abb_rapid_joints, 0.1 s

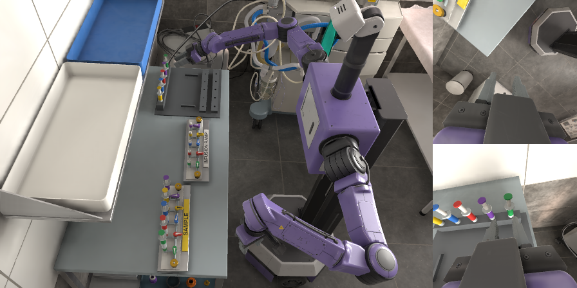R joints 66 81 102 89 -103 -25 25, 644 -507 95, 84 2 -54, 2 -100 0, 32. L joints 131 103 65 123 -37 -137 15, 356 441 162, 0 0 -100, -86 -52 0, 38. Torso joints 768. Camera 496 864 1159, -3 -63 -78, -100 0 4
T_ROB_R: MoveAbsJ [66.0,80.6,101.9,88.8,-103.3,-25.3,25.0], vmax, fine, tool0;
T_ROB_R: g_MoveTo 32.3;
T_ROB_L: MoveAbsJ [130.7,102.8,65.5,123.0,-37.1,-136.8,14.9], vmax, fine, tool0;
T_ROB_L: g_MoveTo 38.0;
Set_torso [767.9];

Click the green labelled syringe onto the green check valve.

T_ROB_R: MoveAbsJ [65.9,76.1,100.6,80.5,-98.3,-19.4,15.6], vmax, fine, tool0;
T_ROB_L: MoveAbsJ [130.7,102.8,65.4,122.9,-37.3,-136.7,14.7], vmax, fine, tool0;
